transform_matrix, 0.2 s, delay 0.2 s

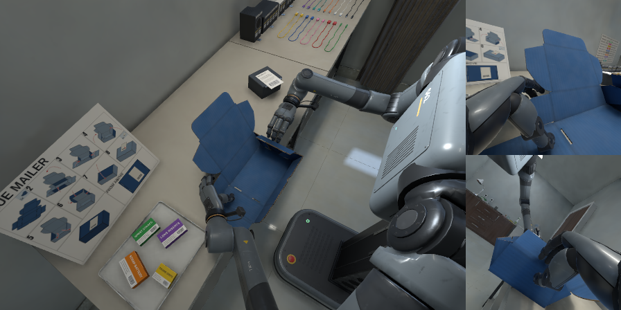R 418 -109 876, -1 68 -73, 0 73 68, 29, tips 17 24 124, 26 69 125, 6 70 125, -15 70 121. L 505 153 834, 6 -75 -65, -95 16 -27, 81, tips 10 0 121, 29 -103 123, 6 -94 125, -17 -94 121. Base. Camera 269 418 1565, 31 -45 -84, -85 -52 -4
right matrix: -1.000 -0.001 -0.005 0.418 -0.004 0.730 0.683 -0.109 0.003 0.683 -0.730 0.876; gripper: 0.029; thumb: 0.017 0.024 0.124; index: 0.026 0.069 0.125; middle: 0.006 0.070 0.125; ring: -0.015 0.070 0.121
left matrix: -0.307 -0.950 0.057 0.505 -0.637 0.160 -0.754 0.153 0.707 -0.268 -0.654 0.834; gripper: 0.081; thumb: 0.010 0.000 0.121; index: 0.029 -0.103 0.123; middle: 0.006 -0.094 0.125; ring: -0.017 -0.094 0.121
base: 0.000 0.000 0.000

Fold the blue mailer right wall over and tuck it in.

right matrix: -1.000 0.001 -0.006 0.420 -0.004 0.731 0.682 -0.109 0.005 0.682 -0.731 0.875; index: 0.026 0.070 0.125
left matrix: -0.302 -0.952 0.053 0.502 -0.632 0.158 -0.758 0.151 0.713 -0.263 -0.650 0.813; gripper: 0.089; thumb: 0.011 0.011 0.119; index: 0.028 -0.093 0.124
base: 0.000 0.000 0.001
